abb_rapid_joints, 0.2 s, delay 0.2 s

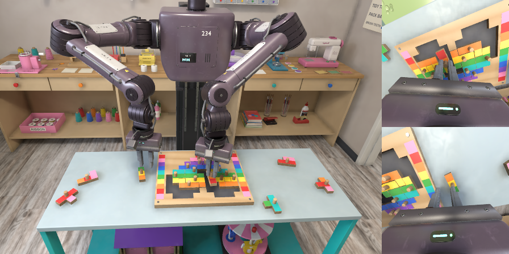R joints 101 43 -119 109 -67 0 -15, 437 -193 62, 0 1 -100, -19 -98 -1, 24. L joints 107 7 -128 85 -56 19 -36, 503 31 72, -1 1 -100, -42 -91 0, 11. Torso joints 706. Base. Camera 1133 -96 651, -84 7 -53, 6 100 3
T_ROB_R: MoveAbsJ [100.9,43.4,-119.4,109.2,-66.6,0.4,-15.4], vmax, fine, tool0;
T_ROB_R: g_MoveTo 24.5;
T_ROB_L: MoveAbsJ [106.6,6.6,-127.9,85.4,-55.5,19.2,-35.5], vmax, fine, tool0;
T_ROB_L: g_MoveTo 10.6;
Set_torso [705.7];
Set_base [0.0,0.0,0.0];

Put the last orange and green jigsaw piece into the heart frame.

T_ROB_R: MoveAbsJ [101.5,46.3,-122.4,109.8,-64.8,-0.7,-19.4], vmax, fine, tool0;
T_ROB_L: MoveAbsJ [105.6,5.1,-128.8,84.6,-53.8,18.7,-39.4], vmax, fine, tool0;
T_ROB_L: g_MoveTo 0.5;
Set_torso [706.8];
Set_base [0.1,0.1,0.0];
